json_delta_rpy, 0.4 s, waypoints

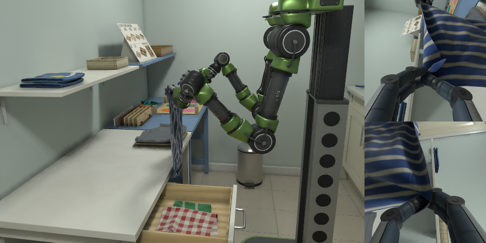R 535 -141 1204, 84 53 -8, 7 4 100, 0, tips 0 -5 145, 12 2 147, -12 3 147. L 554 119 1181, 60 -80 -3, -5 1 -100, 0, tips 0 3 141, 12 -4 144, -12 -5 144. Base. Camera 242 1457 1451, 18 -94 -28, -98 -18 -3

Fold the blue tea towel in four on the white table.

{"right": {"position": {"x": 25.4, "y": 0.7, "z": -4.5}, "rotation": {"roll": 0.2, "pitch": -0.6, "yaw": 0.1}, "thumb": {"thumb_x": 0.0, "thumb_y": 25.5, "thumb_z": -16.0}, "index": {"index_x": 0.0, "index_y": -20.1, "index_z": -11.2}, "middle": {"middle_x": 0.0, "middle_y": -21.7, "middle_z": -11.5}}, "left": {"position": {"x": 23.9, "y": -0.2, "z": -4.3}, "rotation": {"roll": 0.0, "pitch": -0.3, "yaw": 0.0}, "thumb": {"thumb_x": 0.0, "thumb_y": -14.5, "thumb_z": -8.1}, "index": {"index_x": 0.0, "index_y": 13.0, "index_z": -6.9}, "middle": {"middle_x": 0.0, "middle_y": 12.8, "middle_z": -6.6}}, "base": {"forward": 0.0, "left": -0.2, "turn_left": 0.0}}
